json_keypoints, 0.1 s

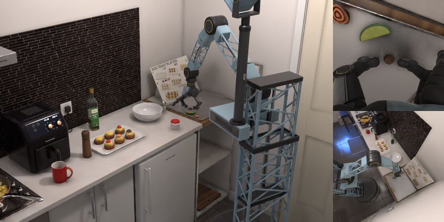R 729 17 17, 1 0 -100, 85 53 0, 43, tips 0 -34 158, 30 124 157, 0 32 160, -30 125 157. Camera -1778 1578 1354, 80 -43 -42, -48 -88 0
{"arm": {"points": [727.9, 17.2, 137.3, 701.9, -0.1, 17.2, 755.5, 33.7, 17.4], "thumb": [0.0, -34.3, 157.6], "index": [30.3, 124.4, 156.9], "middle": [0.0, 32.4, 159.7], "ring": [-30.3, 124.5, 156.8]}}

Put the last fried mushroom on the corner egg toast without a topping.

{"arm": {"points": [727.9, 17.3, 132.6, 701.8, -0.2, 12.5, 755.7, 33.8, 12.8], "thumb": [0.0, -34.6, 157.7], "index": [30.3, 124.7, 156.6], "middle": [0.0, 32.5, 159.6], "ring": [-30.3, 124.2, 156.7]}}
